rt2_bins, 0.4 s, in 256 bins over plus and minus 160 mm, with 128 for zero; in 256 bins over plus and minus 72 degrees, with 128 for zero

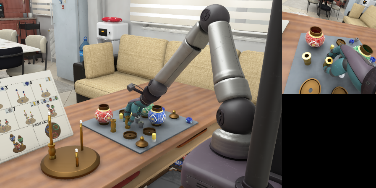R 591 -103 41, 17 31 -94, 88 -47 0, 21, tips 15 28 124, 24 63 126, 6 64 126, -10 40 66, -21 39 59. Base. Camera -220 772 566, 61 -73 -31, -76 -65 2

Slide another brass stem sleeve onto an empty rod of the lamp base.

0 128 132 145 128 128 128 244 129 135 126 128 125 127 128 125 127 128 128 125 129 128 126 128 128 128
